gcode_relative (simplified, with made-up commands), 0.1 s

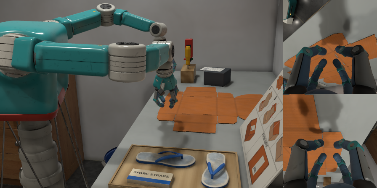R 512 -75 78, 10 28 -95, -44 87 21, 33, tips 0 -26 122, 20 0 121, 0 20 121, -20 0 121. L 583 276 104, 13 -21 -97, 17 97 -19, 30, tips 0 25 122, 18 0 121, 0 -18 121, -18 0 121. Base. Camera 310 -1129 447, 10 95 -30, 99 -11 -4

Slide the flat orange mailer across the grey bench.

T1 G91 G1 X0.0 Y0.0 Z0.0 A0.0 B0.0 C0.0 S40.0
T2 G91 G1 X11.7 Y4.1 Z-3.8 A0.9 B-2.5 C-9.9 S39.0
